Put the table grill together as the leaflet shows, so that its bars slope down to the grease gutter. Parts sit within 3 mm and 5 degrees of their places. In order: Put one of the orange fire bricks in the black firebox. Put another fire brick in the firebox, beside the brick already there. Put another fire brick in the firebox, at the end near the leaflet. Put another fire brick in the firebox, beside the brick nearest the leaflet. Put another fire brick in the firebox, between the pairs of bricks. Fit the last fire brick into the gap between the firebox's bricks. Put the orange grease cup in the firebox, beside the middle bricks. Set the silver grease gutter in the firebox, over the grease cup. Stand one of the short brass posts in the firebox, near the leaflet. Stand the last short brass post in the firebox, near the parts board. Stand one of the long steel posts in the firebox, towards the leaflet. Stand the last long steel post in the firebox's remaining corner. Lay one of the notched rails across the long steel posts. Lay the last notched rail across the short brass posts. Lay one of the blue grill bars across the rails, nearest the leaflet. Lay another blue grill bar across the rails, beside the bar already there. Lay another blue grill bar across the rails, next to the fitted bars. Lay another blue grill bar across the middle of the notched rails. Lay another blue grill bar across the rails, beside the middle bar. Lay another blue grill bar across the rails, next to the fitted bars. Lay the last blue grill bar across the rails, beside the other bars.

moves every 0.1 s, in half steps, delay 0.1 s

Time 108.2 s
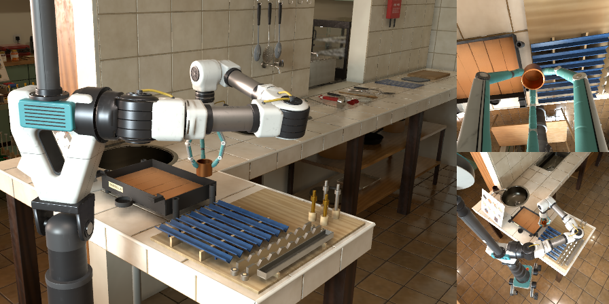C518 R481637646500600500518500402046t500472699i526515699m473515699e539580579

R366498511
R364498509500494502500
R364498509500494502500
R364496509500492502500e431500601
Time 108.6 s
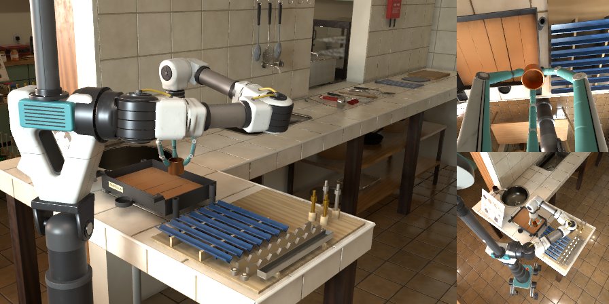C518 R458637648500600500522500402046t500472699i526515699m473515699e531582598

R366498511500492500500
R364496511500492500500e421482595
R368498509500494500500e419474587
R378504507502494502500e421476573
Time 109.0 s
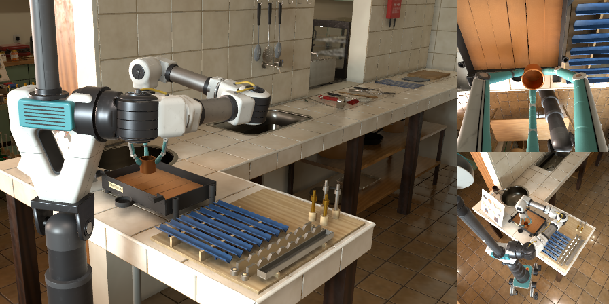C518 R435637651500600500527500404046t500472699i526515699m473515699e517581618

R394512507502494502500
R424526503
R452538502
R478548500
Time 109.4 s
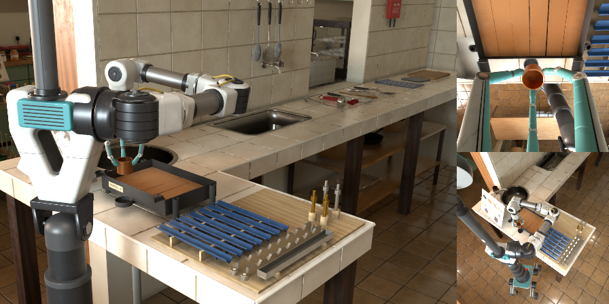C518 R418640652500600500530500404046t500472699i526515699m473515699e503579630

R492550498
R498554498500498500500
R498552498
R496554498
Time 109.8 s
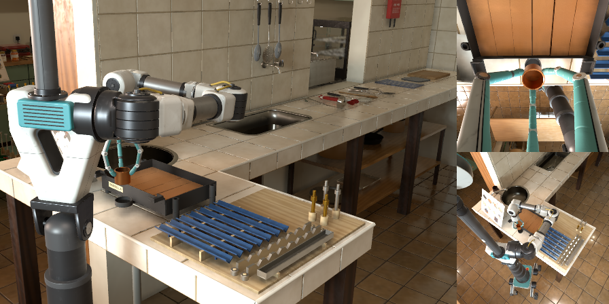C518 R417648652500600500530500405046t500472699i526515699m473515699e502584631

R496552498
R498552498
R498548500
R498532500
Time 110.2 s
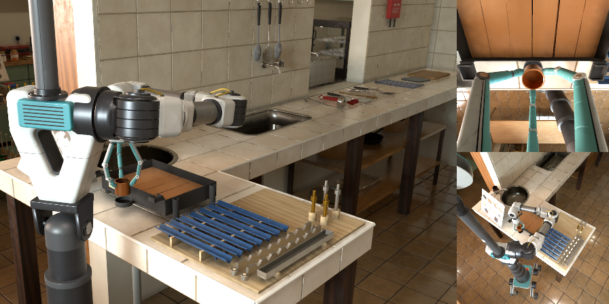C518 R417659652500600500531500405046t500472699i526515699m473515699e502589630

hold
R496502498i483491495m517491496
hold
hold
